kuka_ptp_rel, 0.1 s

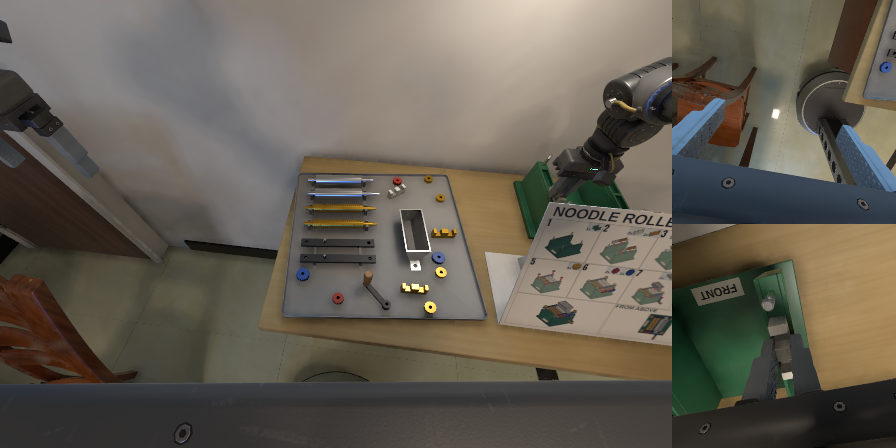R joints 93 41 -127 42 -66 27 -75, 593 -572 122, 0 1 -100, 15 99 0, 14. L joints 150 51 -134 118 -80 33 136, 420 400 396, 0 0 -100, -17 -98 0, 110. Torso joints 809. Base. Head 0 56. Camera 122 0 674, 57 0 -82, -1 -100 0

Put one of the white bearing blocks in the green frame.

R: PTP_REL {A1 -0.16, A2 -0.13, A3 -0.08, A4 -0.30, A5 0.11, A6 0.18, A7 -0.07}
R: GRIP(0.4)
L: PTP_REL {A1 -0.03, A2 -0.05, A3 0.02, A4 -0.01, A5 0.02, A6 0.01, A7 0.04}
